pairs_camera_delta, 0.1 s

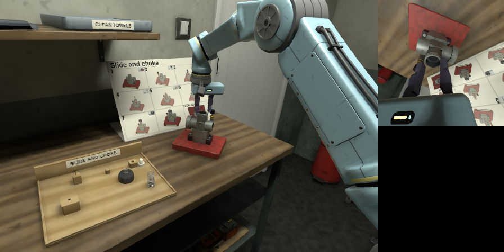R 33 -60 783, -5 91 41, -98 3 -20, 33. Base. Camera 420, 6 -91 -42

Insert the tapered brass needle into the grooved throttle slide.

position x=-2 y=+0 z=-4 rotation rx=+0.0 ry=+0.2 rz=+0.1
